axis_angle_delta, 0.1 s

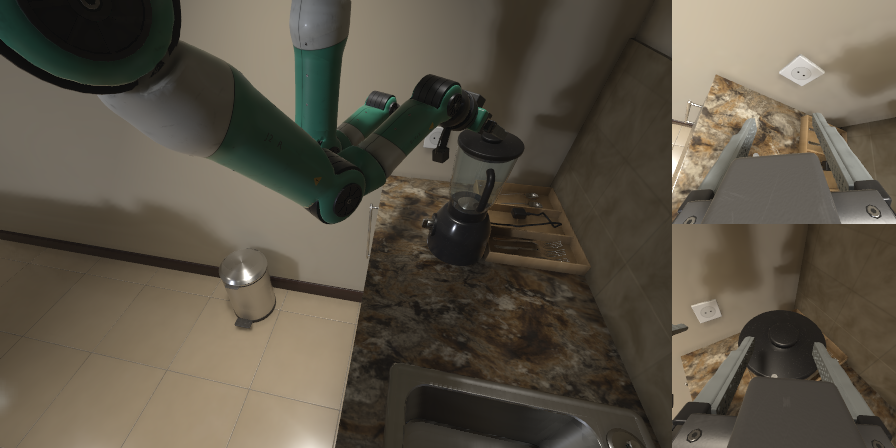R 289 364 603, 40 78 -49, 89 -45 0, 70. L 109 557 461, 23 75 -62, 71 31 63, 67. Base. Camera 238 -360 922, -28 68 -68, 93 37 -1

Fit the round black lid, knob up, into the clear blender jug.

right position: -1.2 -2.5 0.3; rotation: 0.91 -0.42 0.00 3.3
left position: 0.0 0.0 0.0; rotation: 0.90 0.00 -0.44 0.2
base: 0.0 0.0 0.0
